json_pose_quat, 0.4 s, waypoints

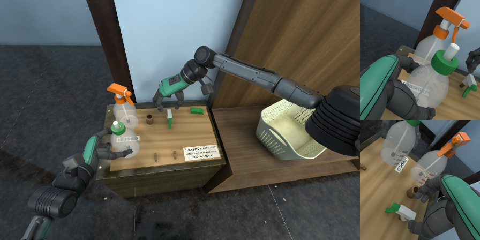R 669 -69 531, -1 1 -100, 1 100 1, 43, tips 15 18 125, 23 76 126, 6 76 126, -10 40 66, -22 39 59. L 552 97 510, 39 -76 -53, -89 -46 2, 69, tips 16 -5 124, 24 -90 125, 7 -89 125, -10 -43 55, -22 -42 51. Base. Head -10 25. Camera 307 -16 976, 55 -16 -82, -15 -98 9
{"right": {"position": [0.669, -0.069, 0.531], "rotation": [0.003, -0.005, -1.000, -0.005], "gripper": 0.043, "thumb": [0.015, 0.018, 0.125], "index": [0.023, 0.076, 0.126], "middle": [0.006, 0.076, 0.126], "ring": [-0.010, 0.040, 0.066], "little": [-0.022, 0.039, 0.059]}, "left": {"position": [0.552, 0.097, 0.510], "rotation": [0.258, 0.750, -0.449, 0.412], "gripper": 0.069, "thumb": [0.016, -0.005, 0.124], "index": [0.024, -0.090, 0.125], "middle": [0.007, -0.089, 0.125], "ring": [-0.010, -0.043, 0.055], "little": [-0.022, -0.042, 0.051]}, "base": [0.000, 0.000, 0.000], "head": [-0.174, 0.438]}

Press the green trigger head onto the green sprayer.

{"right": {"position": [0.670, -0.071, 0.510], "rotation": [-0.003, -0.010, -1.000, -0.001], "gripper": 0.029, "thumb": [0.015, 0.025, 0.125], "index": [0.023, 0.068, 0.126], "middle": [0.006, 0.068, 0.126]}, "left": {"gripper": 0.055, "thumb": [0.016, -0.026, 0.122], "index": [0.023, -0.081, 0.126], "middle": [0.007, -0.079, 0.124], "ring": [-0.010, -0.044, 0.055], "little": [-0.021, -0.042, 0.051]}}
